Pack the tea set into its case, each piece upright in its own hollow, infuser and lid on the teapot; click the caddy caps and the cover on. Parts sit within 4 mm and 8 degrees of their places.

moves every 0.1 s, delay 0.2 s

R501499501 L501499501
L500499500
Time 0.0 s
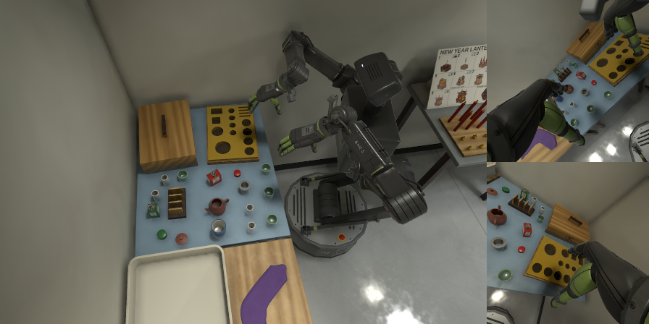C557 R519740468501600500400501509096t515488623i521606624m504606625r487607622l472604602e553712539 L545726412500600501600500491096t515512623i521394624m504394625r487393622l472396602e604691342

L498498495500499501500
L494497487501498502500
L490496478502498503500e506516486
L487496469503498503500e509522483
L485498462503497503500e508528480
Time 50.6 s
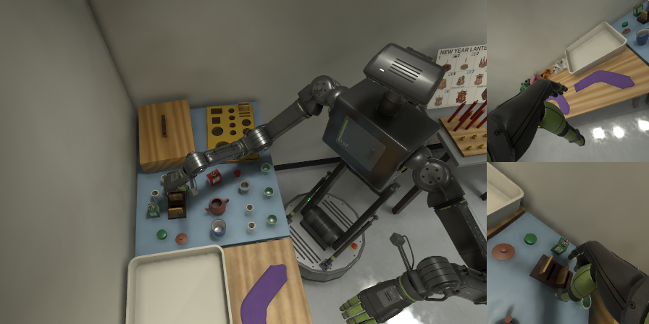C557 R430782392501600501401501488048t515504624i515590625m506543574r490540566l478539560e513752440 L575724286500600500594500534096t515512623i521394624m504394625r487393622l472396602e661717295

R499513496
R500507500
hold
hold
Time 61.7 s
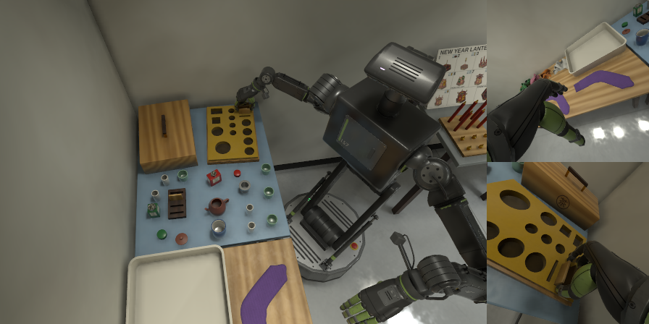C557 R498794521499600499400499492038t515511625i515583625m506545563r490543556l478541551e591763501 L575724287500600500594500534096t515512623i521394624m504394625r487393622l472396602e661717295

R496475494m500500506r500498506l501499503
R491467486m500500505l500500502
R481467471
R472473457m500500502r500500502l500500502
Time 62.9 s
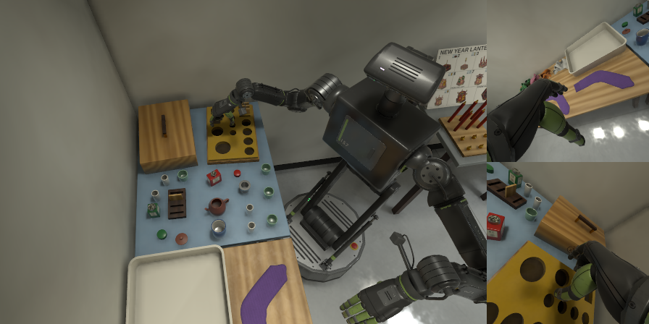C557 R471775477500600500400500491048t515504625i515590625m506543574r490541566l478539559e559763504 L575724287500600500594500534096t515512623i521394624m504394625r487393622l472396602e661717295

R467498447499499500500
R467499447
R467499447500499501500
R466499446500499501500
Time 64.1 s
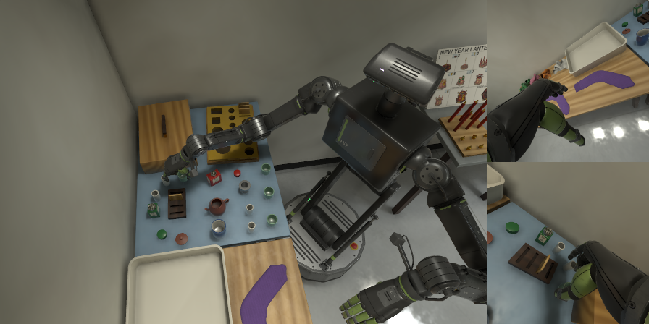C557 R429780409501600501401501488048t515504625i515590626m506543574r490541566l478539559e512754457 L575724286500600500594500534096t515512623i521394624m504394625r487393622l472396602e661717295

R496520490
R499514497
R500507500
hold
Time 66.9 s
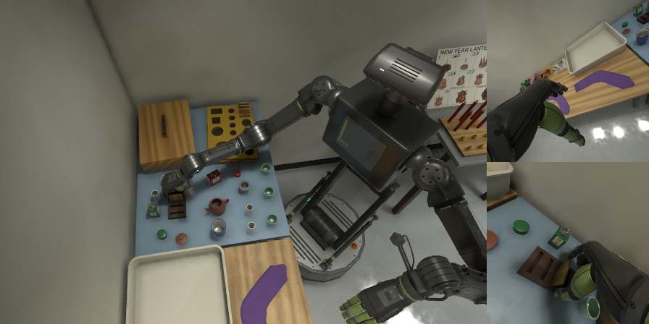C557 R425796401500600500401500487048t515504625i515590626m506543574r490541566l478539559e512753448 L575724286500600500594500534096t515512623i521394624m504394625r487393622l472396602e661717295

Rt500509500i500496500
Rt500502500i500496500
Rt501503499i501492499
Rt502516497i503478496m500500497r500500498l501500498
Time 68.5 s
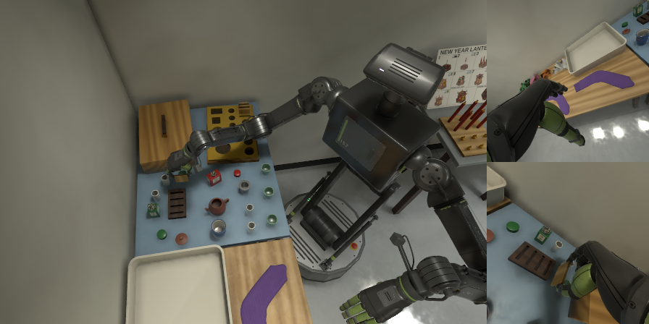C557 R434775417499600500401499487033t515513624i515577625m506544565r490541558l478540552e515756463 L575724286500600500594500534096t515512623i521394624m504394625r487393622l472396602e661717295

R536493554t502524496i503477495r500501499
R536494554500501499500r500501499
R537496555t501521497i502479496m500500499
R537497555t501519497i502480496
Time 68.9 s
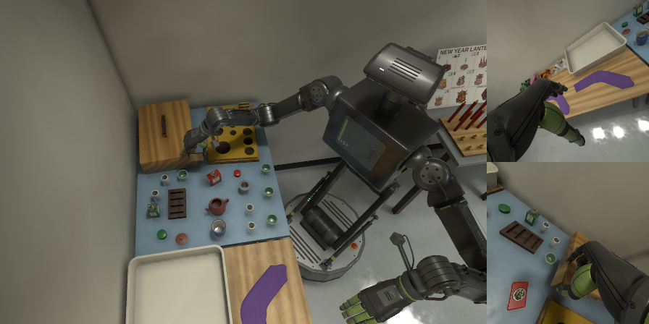C557 R449770440499600499401499488032t515514624i515577625m506545564r490542557l478541551e526760482 L575724286500600500594500534096t515512623i521394624m504394625r487393622l472396602e661717295

R536497556501501499500t501518497i502481496
R536497555t501517498i502483497
R536499555500501499500t501516498i501484497
R537500555500501499500
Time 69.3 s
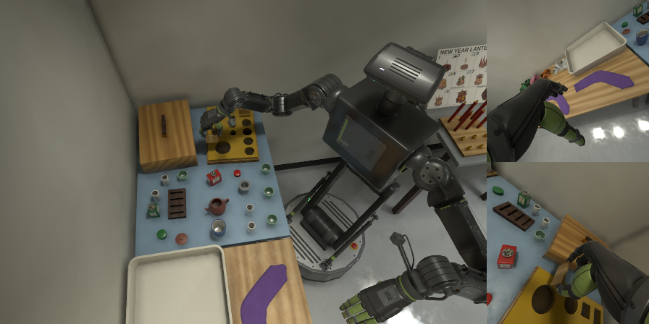C557 R464768463499600499401499489032t515513624i515577625m506545563r490543556l478541551e543762497 L575724287500600500594500534096t515512623i521394624m504394625r487393622l472396602e661717295

R537502555501501499500
R536505555501501499500
R535509554
R535514553500501499500t501515498i502485497
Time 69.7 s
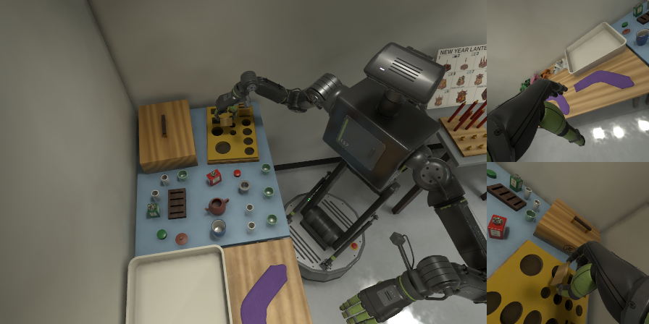C557 R479768486499600499400499491032t515513624i515577625m506545563r490543556l478541551e563763504 L575724287500600500594500534096t515512623i521394624m504394625r487393622l472396602e661717295

R531520547i502485498
R525526538
R516529525t501517498
R509528514
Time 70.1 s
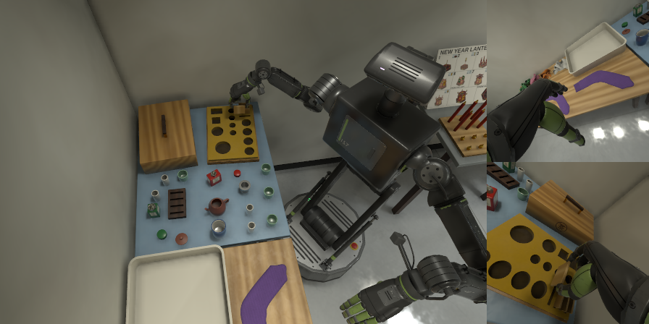C557 R493774508500600499400500492033t515513624i515577625m506545563r490543556l478541551e581763504 L575724287500600500594500534096t515512623i521394624m504394625r487393622l472396602e661717295

R504521506t500515498
R501513502
R500506500e500504494
Rt501513499i501486498
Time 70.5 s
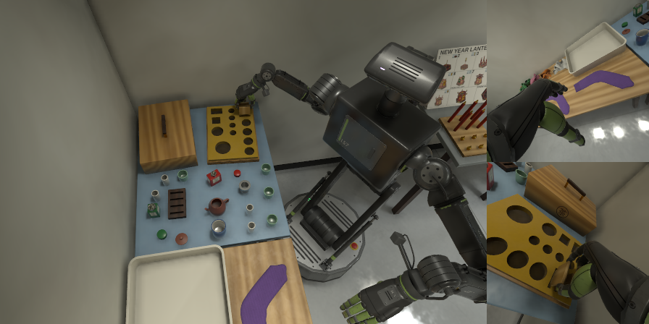C557 R498785516500600499400500492032t515513624i515577626m506545563r490543556l478541551e588764501 L576724287500600500594500534096t515512623i521394624m504394625r487393622l472396602e661717295

hold
hold
hold
Ri502487498
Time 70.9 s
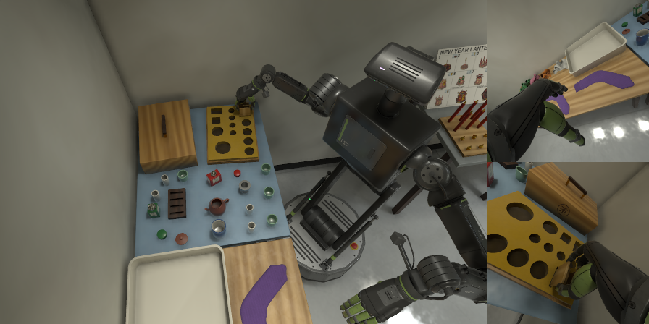C557 R498787516500600499400500492033t515513624i515577626m506545563r490543556l478541551e588765499 L575724287500600500594500534096t515512623i521394624m504394625r487393622l472396602e661717295

Rt501513499
hold
Rt501514498
Rt501516498i501485497
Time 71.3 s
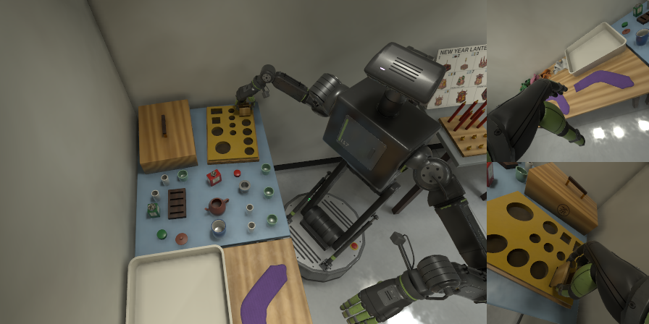C557 R498787516500600500400500492033t515513625i515577626m506545563r490543556l478541551e588765499 L575724287500600500594500534096t515512623i521394624m504394625r487393622l472396602e661717295

hold
Rt501517498i501484497
R499500500
R499500499
R499500499
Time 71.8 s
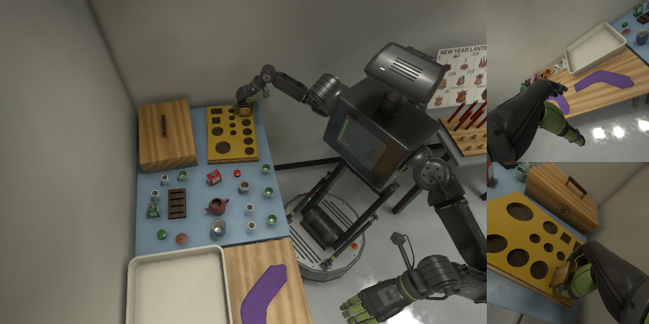C557 R498787516500600500400500492032t515513624i515577625m506545563r490543556l478541551e588765499 L576724287500600500594500534096t515512623i521394624m504394625r487393622l472396602e661717295

hold
Rt501515498i502485497
hold
R501499501500500502500
R504499501500500506500t502518497i502484497
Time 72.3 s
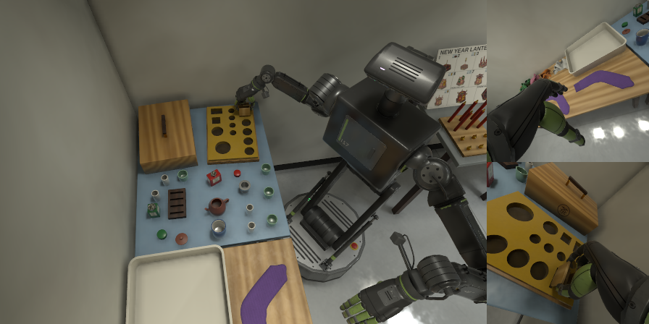C557 R498787516500600500400500492033t515513624i515577625m506545563r490543556l478541551e588765499 L575724287500600500594500534096t515512623i521394624m504394625r487393622l472396602e661717295

R504500501499500507500t502520497i502482497
R502501500
R500502500t501519497
R500502500t501518498
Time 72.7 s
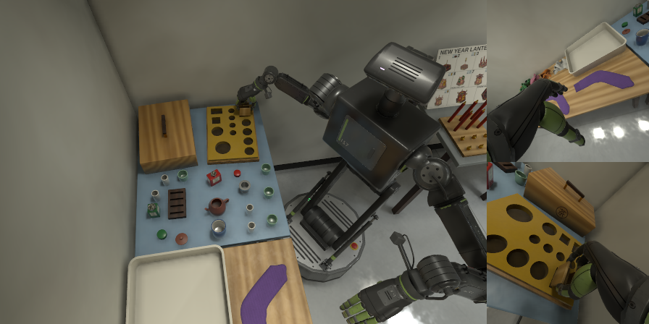C557 R499787516494600499401494492032t516513624i515576625m506545563r490543556l478541551e591766496 L575724287500600500594500534096t515512623i521394624m504394625r487393622l472396602e661717295

R500502500
R500502500t500516498i501484497
R501501500
R501501500t501515498i502485497
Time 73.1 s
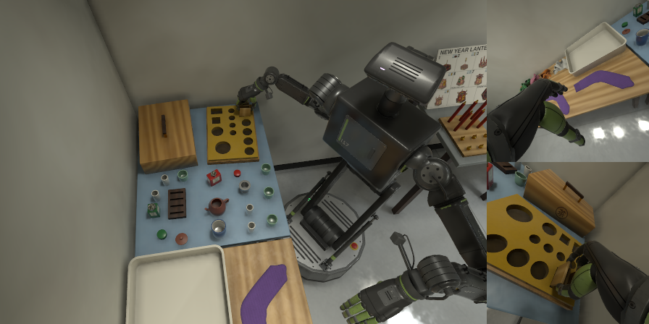C557 R499788516493600499401493492032t515513624i515576625m506545563r490543556l478541551e592766496 L575724287500600500594500534096t515512623i521394624m504394625r487393622l472396602e661717295

R501502501i502486498
R500503501500500499500t501514498
R500500500500500500500t501517498i502483497
R501499500500500500500t501517498i502481497
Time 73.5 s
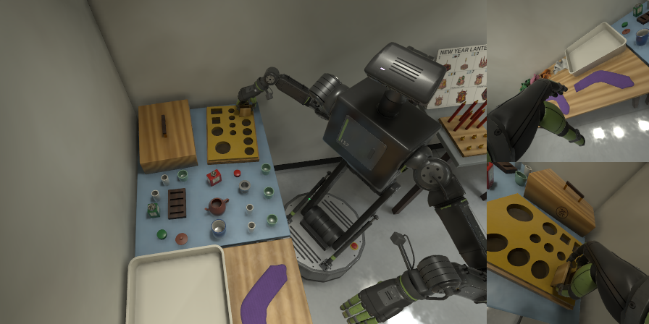C557 R499788516493600499401493492032t515513624i515577625m506545563r490543556l478541551e592766495 L576724287500600500594500534096t515512623i521394624m504394625r487393622l472396602e661717295

hold
R500500500t501518498
hold
hold
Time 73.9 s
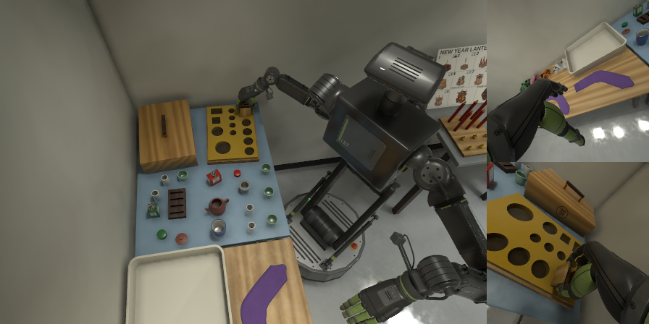C557 R500788516493600499401493492032t515513624i515577626m506545563r490543556l478541551e592766496 L576724287500600500594500534096t515512623i521394624m504394625r487393622l472396602e661717295

R500499500500500499500t501515498i502484497
R500498501t501513498i502486497
R499497501t501512499i501487498
R499496502t501514499i501487498
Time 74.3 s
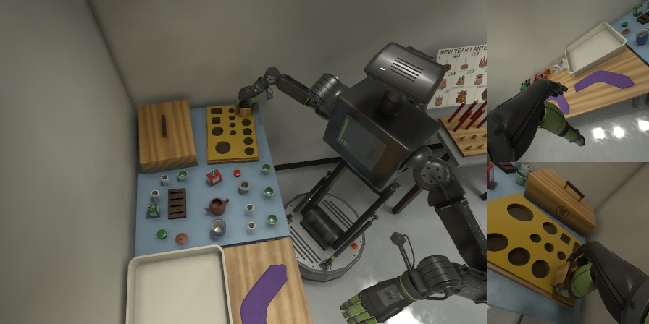C557 R500788516494600499401494492032t515513624i515577626m506545563r490543556l478541551e592766496 L576724287500600500594500534096t515512623i521394624m504394625r487393622l472396602e661717295

Rt501520497i501483497
Rt501521497i502481497
R499500500
Rt501518498i502482497
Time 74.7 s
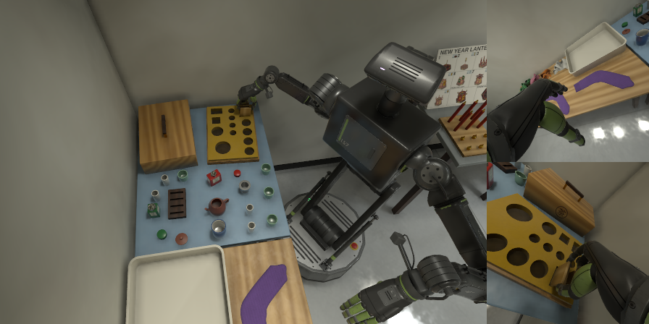C557 R500787517494600499401494492033t515513625i515576625m506545563r490543556l478541551e592765497 L576724287500600500594500534096t515512623i521394624m504394625r487393622l472396602e661717295

Rt501516498i501484497
Rt501513499i501487498
Rt501511499i501488498
Rt500510499i501490498
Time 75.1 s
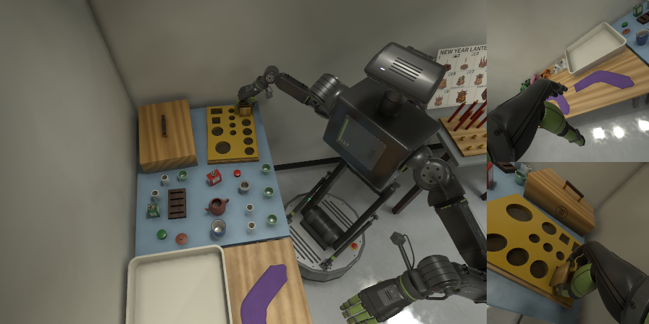C557 R499787517494600499401494492032t515513625i515577626m506545563r490543556l478541551e592765497 L576724287500600500594500534096t515512623i521394624m504394625r487393622l472396602e661717295

hold
R499499499500500501500t500513498i501489498
R499498499499500502500t501518498i502484498
R499500499t502522496i503480496
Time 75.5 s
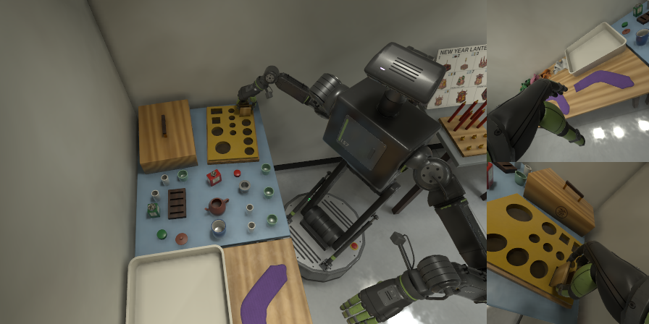C557 R499787517494600499401494492033t515513625i514577625m506545563r490543556l478541551e592765497 L576724287500600500594500534096t515512623i521394624m504394625r487393622l472396602e661717295

R500502500i503479496
R500502500t501520497
R500502500t501518497i502481496
R500502500t501517498i502482497
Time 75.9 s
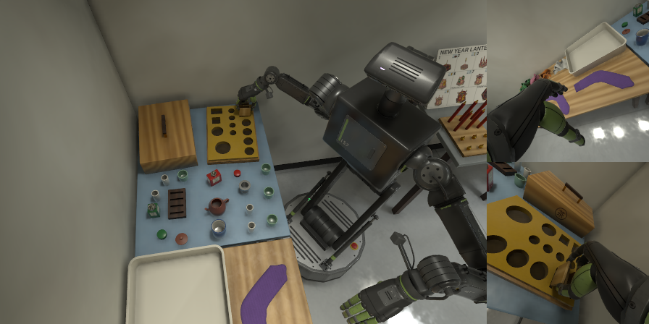C557 R499787516492600498401492492032t515514624i515577625m506545563r490543556l478541551e592766496 L576724287500600500594500534096t515512623i521394624m504394625r487393622l472396602e661717295

Rt501516498i501483497
R501501501t501515498
Ri501484497
R501502500
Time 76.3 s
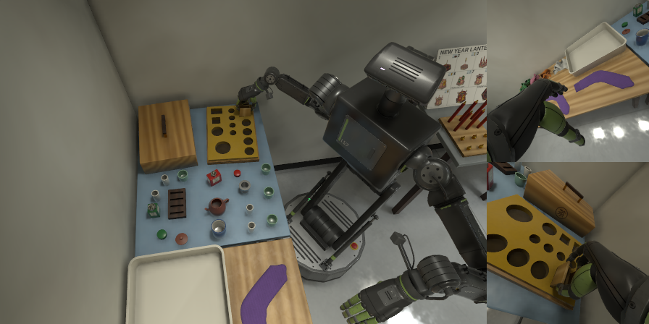C557 R499788516492600498401492492032t515513624i515577625m506545563r490543556l478541551e592766495 L576724287500600500594500534096t515512623i521394624m504394625r487393622l472396602e661717295

R500504500500500499500
R500500500500500500500
R500499500500500500500
hold
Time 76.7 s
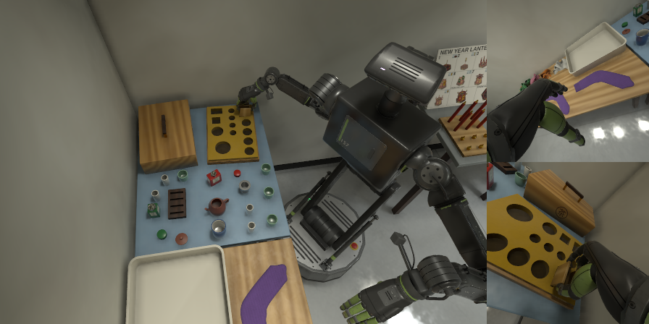C557 R499789516492600498401492492032t515514624i514577625m506545563r490543556l478541551e592766495 L576724287500600500594500534096t515512623i521394624m504394625r487393622l472396602e661717295

hold
hold
hold
R501498500t500517498i502482497
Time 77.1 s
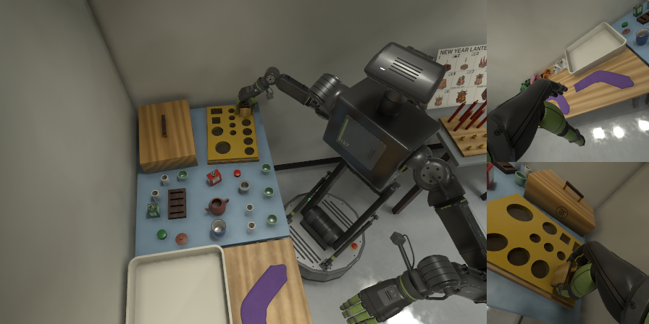C557 R500788516492600498401492492032t516514624i515577625m506545563r490543556l478541551e592766495 L576724287500600500594500534096t515512623i521394624m504394625r487393622l472396602e661717295

R501497500t500518498
R500497502
R498496503t501517498
Rt501516498i502484497
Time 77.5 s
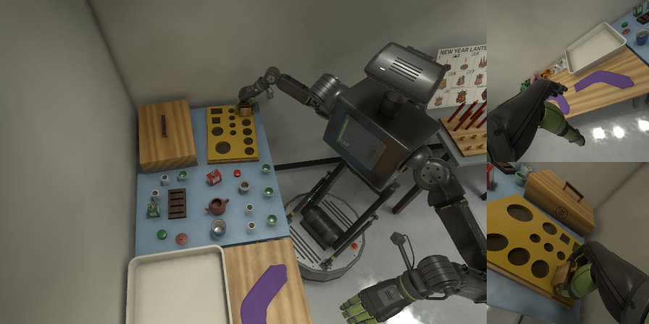C557 R500788516492600498401492492032t515513624i515577625m506545563r490543556l478541551e593766495 L576724287500600500594500534096t515512623i521394624m504394625r487393622l472396602e661717295

Rt501515498i502485497
R500500500t501514499i502486498
hold
hold
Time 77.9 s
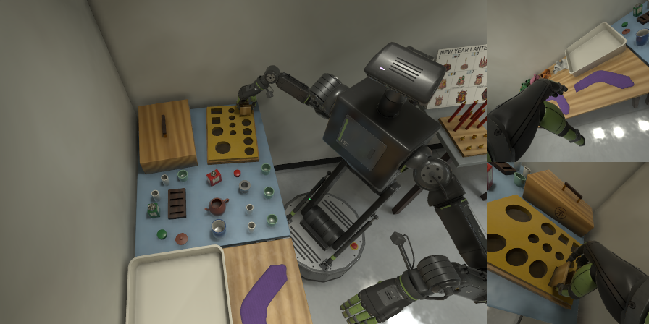C557 R499787517492600498401492492032t515513624i515576625m506545563r490543556l478541551e592765496 L575723287500600500594500534096t515512623i521394624m504394625r487393622l472396602e661717295

R499500499t501516498i502485498
R499500498501500501500
R499501497501500502500
Rt501514498i501486497
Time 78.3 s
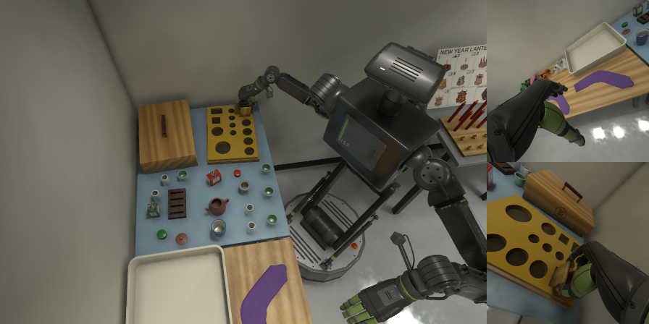C557 R499787517492600498401492492032t515513625i516576625m506545563r490543556l478541551e592765496 L576724287500600500594500534096t515512623i521394624m504394625r487393622l472396602e661717295

R499502500t501512499i500487498
R500502500i500488498
R500502500
R500502500t500512498i501489498
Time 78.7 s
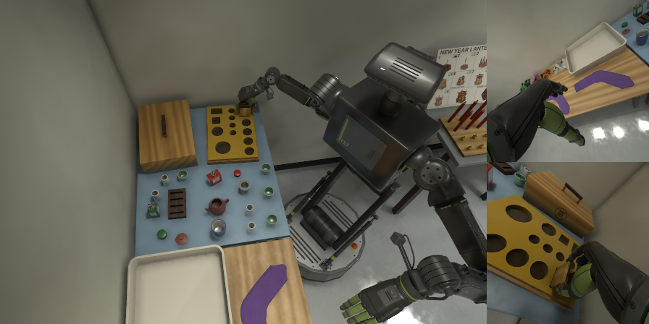C557 R499788516491600499401490492032t515513625i515576625m506545563r490543556l478541551e593766495 L576724287500600500594500534096t515512623i521394624m504394625r487393622l472396602e661717295

R501502500
Rt501514498i502488498
R501501501t501516498i501486498
R500502501t502518498i502484497
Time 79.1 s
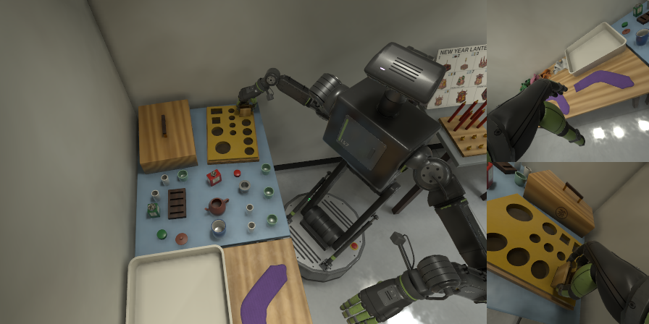C557 R499789516491600499401490492033t515513624i515576625m506545563r490543556l478541551e593766494 L576724287500600500594500534096t515512623i521394624m504394625r487393622l472396602e661717295

R499503500500500498500t501518498i502483497
R498503500500500496500t501516498i502484497
R497504500500500496500t500514498
R497505500500500496500t500513499i501486498
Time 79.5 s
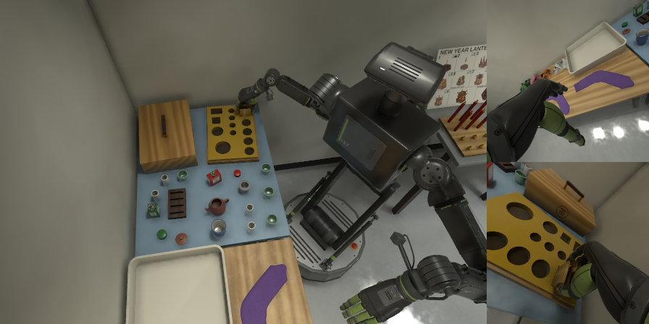C557 R499790516492600499401492492032t515514624i515577625m506545563r490543556l478541551e593766494 L576724287500600500594500534096t515512623i521394624m504394625r487393622l472396602e661717295

R497505500500500496500
R499505500
R500505500t501513498i501487498
R500504500t501512498i501488498
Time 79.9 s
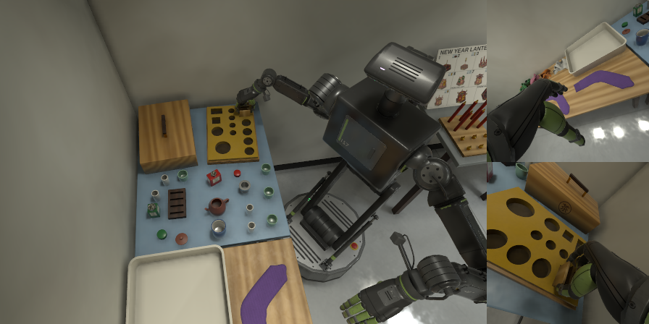C557 R498792516498600499400498492032t515513625i515576625m506545563r490543556l478541551e590766497 L575724287500600500594500534096t515512623i521394624m504394625r487393622l472396602e661717295

R500503500
R500503500t501512499
R500503500t501513499
R500503500i502488498
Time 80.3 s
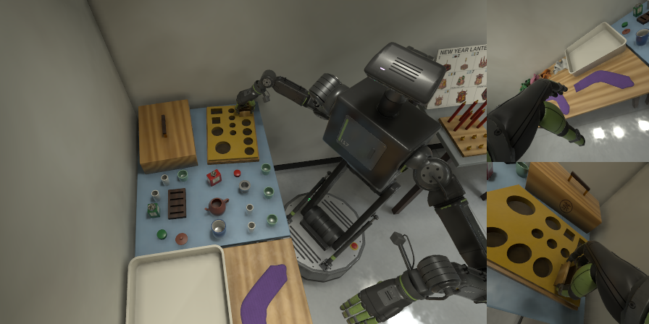C557 R498794516498600499400498492032t515513624i515576625m506545563r490543556l478541551e590766496 L576724287500600500594500534096t515512623i521394624m504394625r487393622l472396602e661717295

R500499500t501516498i502487498
hold
hold
Rt500515498i501486498
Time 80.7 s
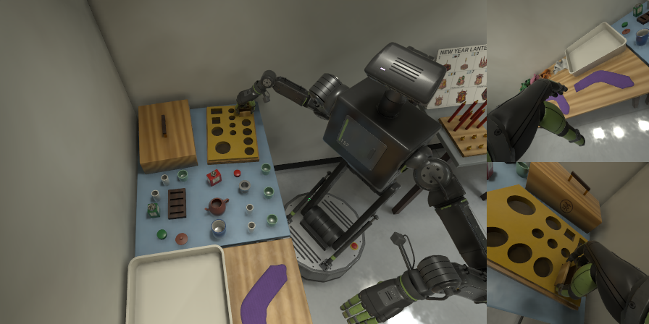C557 R499794516498600499400498492032t515513624i515576625m506545563r490543556l478541551e590766496 L576724287500600500594500534096t515512623i521394624m504394625r487393622l472396602e661717295

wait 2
R499501500t500509499i501491499
Rt500501500i500498500
Rt500498500i500502500
R500500500t500497500i500504500
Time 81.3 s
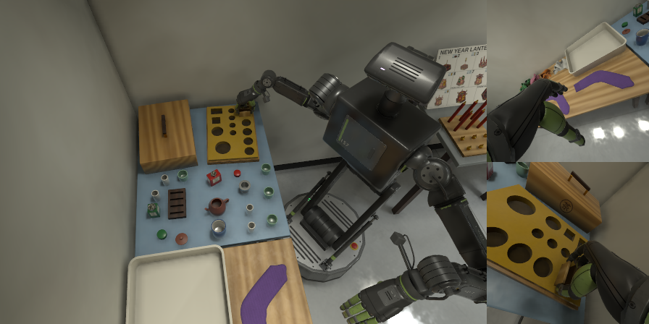C557 R499794516498600499400498492033t515513624i515577625m506545563r490543556l478541551e590766496 L576724287500600500594500534096t515512623i521394624m504394625r487393622l472396602e661717295

R500499500t500493500i500509500m500500502r500499501l500499501
R500497500i500509500m500499506r500499504l500499504
R500492500t500498500i500505500l500499503
R500486500m500500506r500499507l501498504
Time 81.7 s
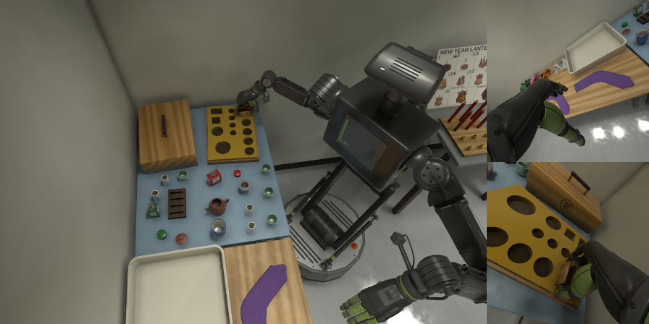C557 R499794516498600499400498492039t515509624i515581625m506545563r490542557l478541552e590766496 L575724287500600500594500534096t515512623i521394624m504394625r487393622l472396602e661717295

R500477500m500500506l501498503
R499472501r500499505l501499503
R499477500m500500503
R500486500l500500502
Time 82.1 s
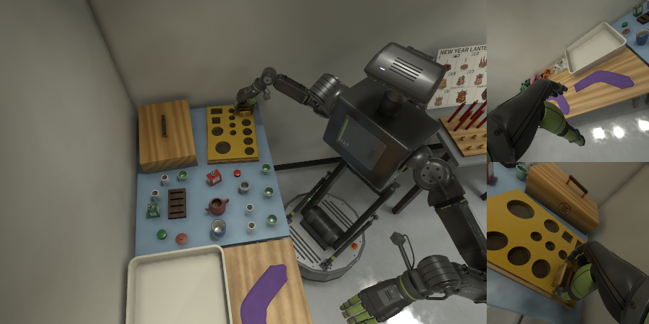C557 R499788516498600499400498492044t515506624i515587625m506544571r490541564l479539556e590765498 L576724287500600500594500534096t515512623i521394624m504394625r487393622l472396602e661717295

R500493500
hold
Rl500501501
hold
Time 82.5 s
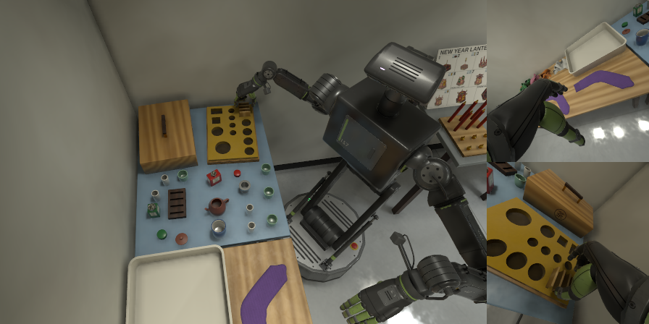C557 R499781516498600499400498492044t515507624i515587625m506544574r490540566l479538559e589763501 L575724287500600500594500534096t515512623i521394624m504394625r487393622l472396602e661717295

hold
Rt500498500i501503500m500500504
Rt500493501i504509501m499505523
Rt500486500i506515500m498528544
Rt500484499i506515499m498554544
Ri506509498m499551527
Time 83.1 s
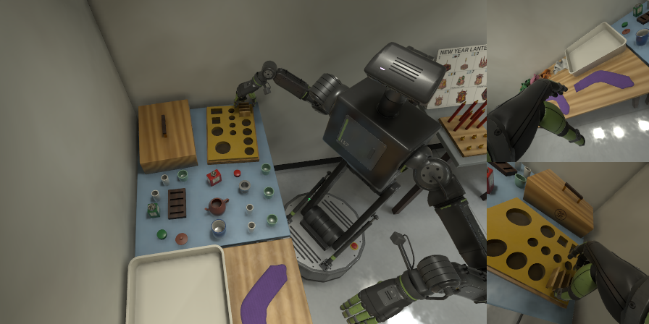C557 R499782516498600499400498492053t515502625i517594626m506545590r490540566l478539560e589763501 L575724287500600500594500534096t515512623i521394624m504394625r487393622l472396602e661717295

Rm503534506
Ri502502499m502516499
hold
hold
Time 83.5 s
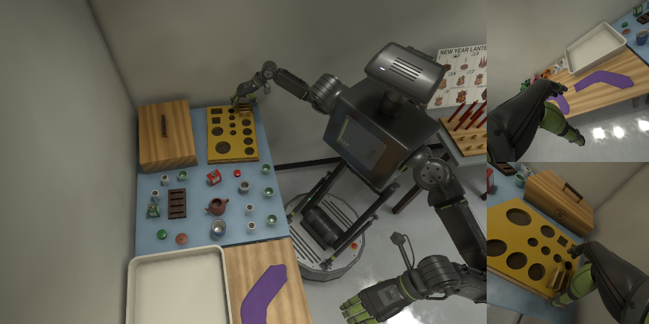C557 R499782516498600499400498492096t515489623i524604625m505601626r490540566l478539560e589763501 L575724287500600500594500534096t515512623i521394624m504394625r487393622l472396602e661717295

hold
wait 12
R498499494t500512502i500496500m500492501
R495499486t500517502i500491500m500487501
R492499474500499500500t500515501m500488500
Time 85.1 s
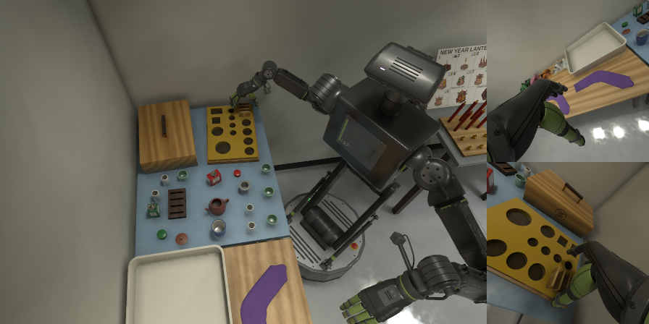C557 R499782516498600499400498492096t515488623i524602626m506606625r490540566l478539560e589763501 L575724287500600500594500534096t515512623i521394624m504394625r487393622l472396602e661717295

R488499462500498500500t500510500i500496498m500489500
R484499450500497500500t500508500i500494499m500489500
R483499443500497500500t500502500i500495500m500494500e481513485
R483500439500497500500t501510499r500500499l500500499e478514483
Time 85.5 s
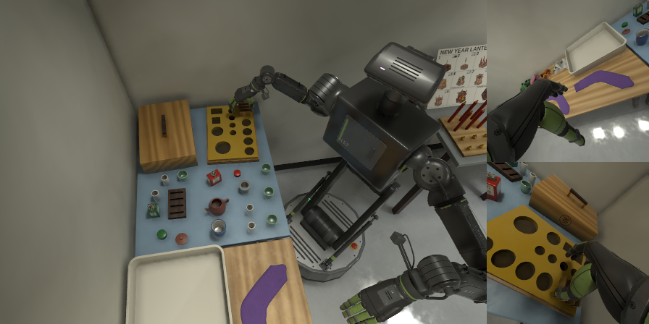C557 R496781505498600499400498490071t515506625i523592626m506592625r490540566l478539560e587765499 L576723287500600500594500534096t515512623i521394624m504394625r487393622l472396602e661717295

R484500438500496500500t500502500i500497500m500497500r499500500e476512483
R486499438500495500500i500497500e474511482
R488499438500495500500i500496500l501500500
R490499438500495500500t500508499m500497499r500500499
